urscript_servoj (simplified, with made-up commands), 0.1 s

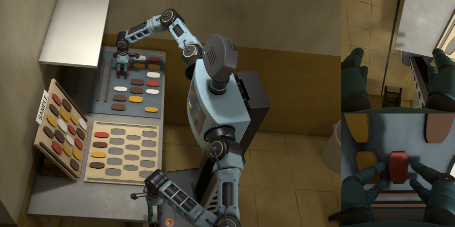R joints 53 85 -93 73 100 -50 -93, 333 -597 44, 0 0 -100, 21 98 0, 43, tips 19 -30 131, 19 30 131, -19 30 131, -19 -30 131. L joints 35 80 -55 136 -110 83 -35, 322 270 172, 0 0 -100, 0 -100 0, 112, tips 19 66 131, 19 -66 131, -19 -66 131, -19 66 131. Torso joints 799. Base. Camera 524 830 1628, -20 -55 -81, -97 20 11
right: servoj([0.9179, 1.4843, -1.6264, 1.2794, 1.7461, -0.8811, -1.6234])
right: rq_move(156)
right: set_thumb([0.019, -0.030, 0.131])
right: set_index([0.019, 0.030, 0.131])
right: set_middle([-0.019, 0.030, 0.131])
right: set_ring([-0.019, -0.030, 0.131])
left: servoj([0.6188, 1.3928, -0.9629, 2.3800, -1.9200, 1.4461, -0.6105])
left: rq_move(0)
left: set_thumb([0.019, 0.066, 0.131])
left: set_index([0.019, -0.066, 0.131])
left: set_middle([-0.019, -0.066, 0.131])
left: set_ring([-0.019, 0.066, 0.131])
set_torso([0.799])
set_base([0.000, 0.000, 0.0000])

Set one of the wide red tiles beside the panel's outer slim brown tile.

right: servoj([0.9122, 1.4761, -1.6299, 1.2717, 1.7485, -0.8724, -1.6238])
right: rq_move(155)
right: set_thumb([0.019, -0.029, 0.131])
right: set_index([0.019, 0.029, 0.131])
